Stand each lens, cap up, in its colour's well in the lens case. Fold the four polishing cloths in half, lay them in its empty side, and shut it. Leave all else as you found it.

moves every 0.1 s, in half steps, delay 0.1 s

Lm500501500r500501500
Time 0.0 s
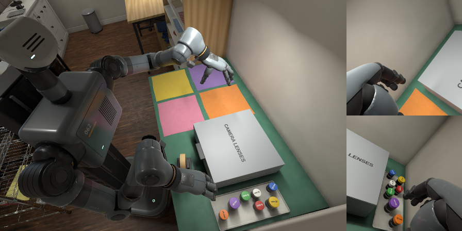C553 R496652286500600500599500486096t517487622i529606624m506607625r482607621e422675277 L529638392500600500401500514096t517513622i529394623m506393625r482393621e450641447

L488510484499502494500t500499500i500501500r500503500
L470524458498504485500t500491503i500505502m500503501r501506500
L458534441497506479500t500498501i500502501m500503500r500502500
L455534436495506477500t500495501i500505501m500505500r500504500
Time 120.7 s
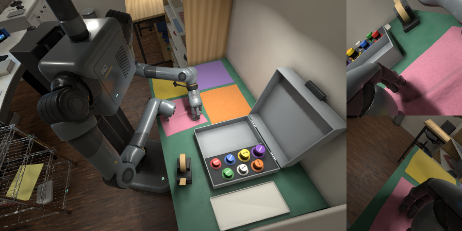C553 R462704400500600500479500598040t517518624i526575624m506575625r487541566e430647298 L503704404501600496479504598096t517514621i529398625m506399625r487460566e416650454

Lt500487504i500505501m500507501
L501502497t500492502i500502500m500503500r500500497
Lt500496501r500500497
hold
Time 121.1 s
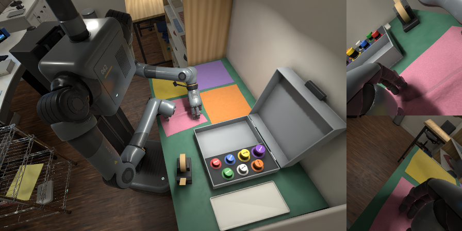C553 R462704400500600500479500598040t517518624i526575624m506575625r487541566e430647298 L503704404501600497479503598086t516507623i528405626m506405625r487460563e416650454

L500498500503500501500t500494502i500501500m500501500r500500497
L500494504505500501500t501491502i500503500m500503500
L500492507505500501500t501487502i500506500m500506500r500499498
L498490508505500501500t501486502i500507500m500507500r500499498
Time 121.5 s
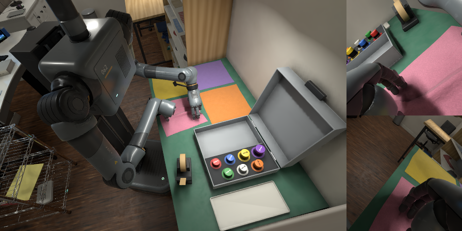C553 R462704400500600500479500598040t517518624i526575624m506575625r487541566e430647298 L503703404500600499479501598080t517502625i528406626m506406625r487459560e417650454

L498494508505500501500t500506498i500497499m500497500r500500506
L500498507508500502500t500509498i500496499m500501500r500501508
L500502504t499508498i501495499m500494500r500501507
Rt499498500 L500506500t500502499m500497500
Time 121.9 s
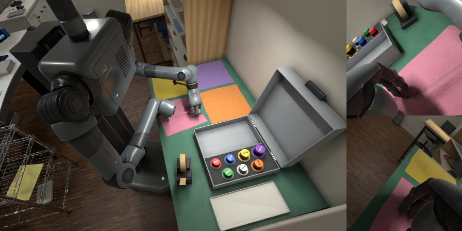C553 R462704400500600500479500598040t517518624i526575624m506575625r487541566e430647298 L502702406499600504479495598076t517500625i528407625m506408625r487460564e417650455

L500510500
Rm500501500 L500508500e498502492
L500506500
hold
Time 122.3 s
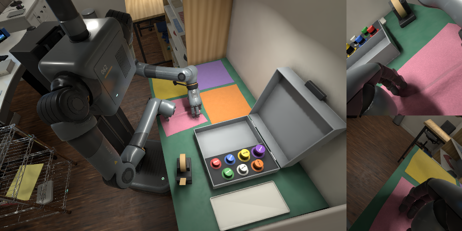C553 R462704400500600500479500598040t517518623i526575624m506575624r487541566e430647298 L502703406499600505479495598079t517502624i528405625m506406624r487460566e417650454

Lm500498500
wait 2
L500506500m500497501
Rm500502501 L501506497
L501504495
L502506492m500496501
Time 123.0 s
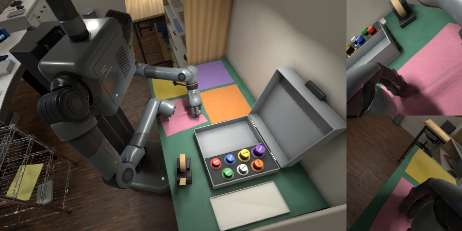C553 R462704400500600500479500598040t517518623i526575624m506575624r487541566e430647298 L502703406499600504479496598079t517502624i528405625m506407624r487460566e417650454

L502506492
Lm500493501
L502506492m500491501
L502506492m500490500
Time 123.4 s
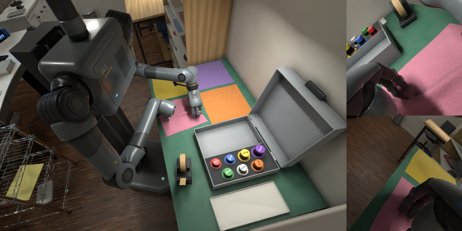C553 R462704400500600500479500598040t517518623i526575624m506575625r487541566e430647298 L502703405499600505479495598077t517502624i528405625m506410625r487460566e417650454

Rt500499501 L502506492m500488500
L501506490m500487500
L501506490m500487500
L501506490
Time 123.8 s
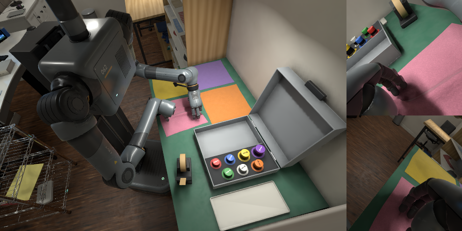C553 R462704400500600500479500598040t517519624i526575624m506575625r487541566e430647298 L503703404499600505479495598079t517502624i528405625m506408624r487460566e418651453

L501506490m500488500
L501506490m500488500
L501506490m500488500
Rt500498499 L501506490
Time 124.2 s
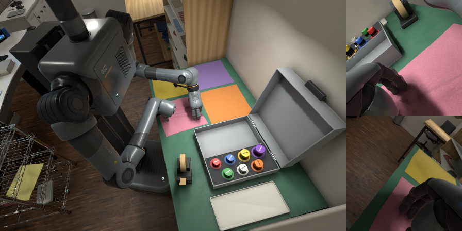C553 R462704400500600500479500598040t517519624i526575624m506575625r487541566e430647298 L503703402499600504479496598080t517502624i528405625m506405624r487460566e418651453

L501506490
L504506491m500489500
L504506491
Rt500501500 L502506492m500490500
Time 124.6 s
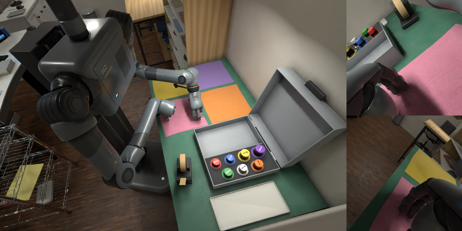C553 R462704400500600500479500598042t517517623i526575624m506575625r487541566e430647298 L503703401499600504479496598081t517502624i528405625m506404625r487460566e419651452

Rm500501500 L500506493
hold
Lm500492500
hold
R502502499t500501500 Lt500499500i500501500m500497500
R502498499 L499496498t500497500i500503500m500501500
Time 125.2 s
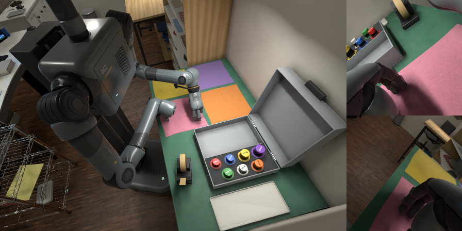C553 R462704400500600500479500598041t517518623i526575624m506576624r487541566e430647298 L504703400499600504479496598081t517502624i528405625m506403625r487460566e419651452

R502492499t500502501 L498488501498500501500t500499500m500501500
R500488500t500501500 L499488505497500499500t500497500m500504500
R497488499t500499500i500502500 L498494508t500496500i500504500m500505500
R499492498 L497498511497500499500m500505500
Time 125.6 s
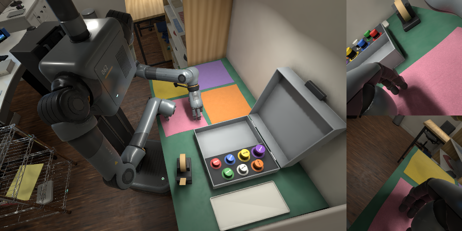C553 R463702399500600500479500598040t517519624i526575624m506576625r487541566e431647298 L503701401500600503479497598076t517499624i528408625m506405625r487460566e419651452

R501496497t500497500i500503501m500502500 L497500511t500496500i499506500m500505500
R502498496 L497500511498500501500t500496500m500505500
Rt500497500i500502500m500502500 L497500511498500501500i499505500m500505500
R501500497 L497500511497500499500t500496500m500505500
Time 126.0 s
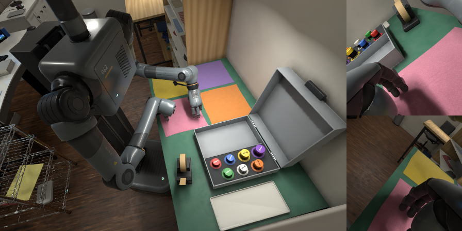C553 R463701399500600500479500598045t517517624i526578625m506578625r487541566e431646297 L503701403499600501479498598065t517494624i527414625m506411625r487460566e418651454

R501500497t500497500i500502500m500502500 L497498511t500496500i500505500m500505500
R502498496501500502500 L497498511497500499500m500505500
R501500495 L499500510t499496500m500505500
R501508497 L500508507t499496500
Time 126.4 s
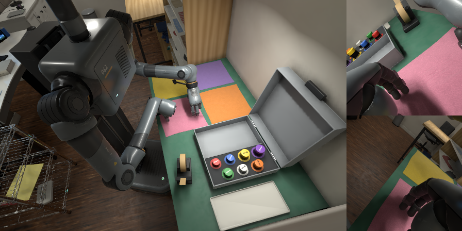C553 R463701398500600501479499598050t517514624i527580625m506580625r487541566e431646296 L502701406500600499479501598055t517490624i527419625m506417625r487460566e416650455

R500514500 L499514503t500497500i500502500
R500512500 L500514500t501490499i500506500m500505499r500500498
R500508500 L500510500t500499500i500501500m500501500r500500501
R500508500 L500508500i500499500m500499500r500500501
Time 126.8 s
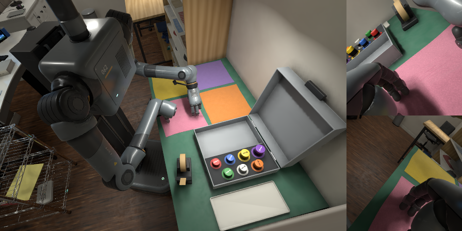C553 R463703398499600501479499598050t517514624i527580625m506580625r487541566e431646296 L502703406500600499479501598048t517486624i526421625m506421625r487460566e416650455

R500506500 L499506498r500500501
R500504500 Li500497500
L500504500t500503500m500497500
R499504498 Li500497500
Lt500503500
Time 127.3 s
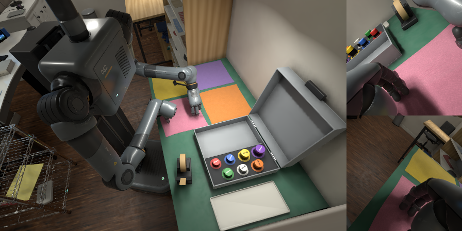C553 R463704398500600501479499598050t516513623i527580625m506580625r487541566e431646297 L502704406500600499479501598047t517485624i526421624m506421624r487460567e416650455

Rt501501500 Lt500501500i500499501
Rt501506500i500497500m500497500 L499504503t500499500m500500501
R500504496500498500500t501513499i500494499m500494499r500500497 L499504505500498500500t500494499i500503500m500502500r500500499
R500504493t502522497i499489499m500490498 L499506505t501485498i499507499m500507499r500500497e493500492
R499504494500498500500t503532492i499484497m500485496r500500497 L499506505500498500500t502477495i499513498m500512497
R501504497t503529491i499486497m500487496r500500497 L501504509t503471492i499518497m500516496r500500497
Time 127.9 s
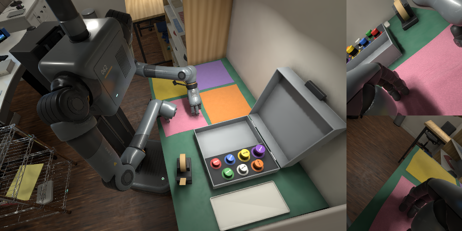C553 R463704397500600500478500598038t517520623i526575624m506574624r487541564e431646296 L502704406500600499478501598042t517480623i526421625m506421624r487460566e415650454

R501502497500498500500t501515496i499490498m500491498r500500497 L499504510503498501500t502478493i499518497m500513497r500500497
R502500496500496500500t499499502i500497500m500497501 L500504507t500489497m500508499r500500497
R501500495t499492504i500501501m500501502r500500498 L499502505500498500500t499500501
R501500495t499489504i500503501m500503502r500500501 L499500505500496500500t499508504i500499501m500499502r500500501
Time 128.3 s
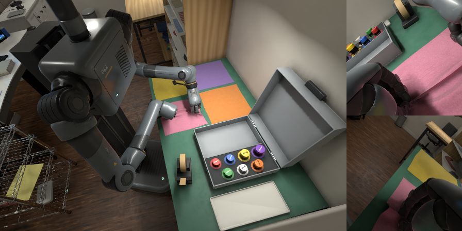C553 R463704396500600501476499597000t519545617i525562622m506562621r487541561e431645295 L502704408500600499477501597000t519453616i525439622m506437621r487460562e415650454

R500500496500498500500t499487504i500504502m500504502r500500504 Lt499515506i500495502m500496503r500500504
R500500496t499487504i500505502m500505503r500500506 L500502504500498500500t498519506i501492503m500494503r500500505
R500502496500498500500t499492503i500502502m500502502 L499502505500498500500t498514504i500495502m500497502r500500504
R501502495t499495502i500502501 Li500495502m500497502
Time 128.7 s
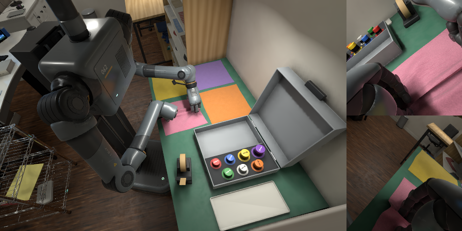C553 R463704395500600501475499597017t517532622i525565624m506566624r487540564e432645294 L502704409500600499475501597012t518465622i525438623m506436623r487460564e414649454

R501504495498498501500t499498501i500499500m500498500 L499504503500498500500t500502501i500499501m500500501
R502504492498496501500t500504499i500498499m500497499 L499504505t500497500m500499500
R502504492t501509498i500495499m500495499r500500498 L500506507501496502500t501491498i500502499m500502499r500500499
R502504492500498500500t501515495i499492498m500493497r500500497 L500506507t502483495i499507498m500507498r500500497
